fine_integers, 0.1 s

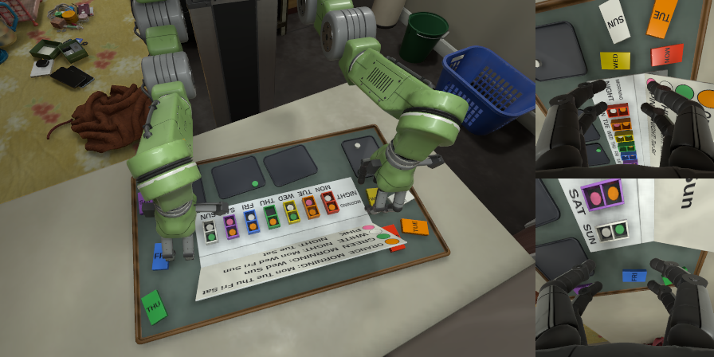R 584 -236 95, -2 -17 -99, 99 -13 0, 76, tips 19 -48 147, 18 44 146, -18 43 147, -18 -43 146. L 592 194 98, -1 0 -100, 99 -16 -1, 57, tips 18 39 147, 18 -34 147, -18 -34 147, -18 34 147. Base. Camera 810 -107 666, -48 12 -87, 23 97 0
58355,-23636,9466,22765,19913,-1920,7605,1853,-4848,14687,1842,4357,14649,-1842,4289,14654,-1842,-4344,14648,59236,19436,9839,-23851,-20288,108,5707,1842,3903,14694,1842,-3404,14694,-1842,-3443,14703,-1842,3365,14678,0,0,0

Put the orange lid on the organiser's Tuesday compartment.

58820,-26189,8677,22454,19634,-2451,7078,1853,-4481,14688,1842,4457,14649,-1842,4489,14654,-1842,-4444,14648,60838,22144,9048,-24317,-19787,3,4876,1842,3555,14693,1842,-2604,14594,-1842,-2643,14603,-1842,2664,14578,7,-1,0
